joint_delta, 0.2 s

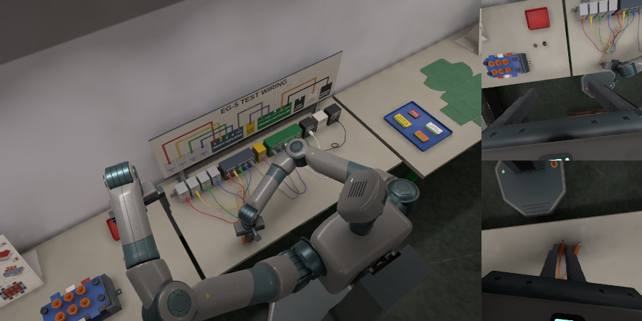R joints 79 -13 -108 95 77 -76 -53, 385 203 13, 0 0 -100, 27 96 0, 18. L joints 0 125 18 91 127 -104 11, 428 551 542, 0 0 -100, 0 -100 0, 128. Torso joints 785. Base. Camera -134 508 1513, 50 -28 -82, -53 -85 -4

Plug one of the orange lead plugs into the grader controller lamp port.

R500501500501501500500482
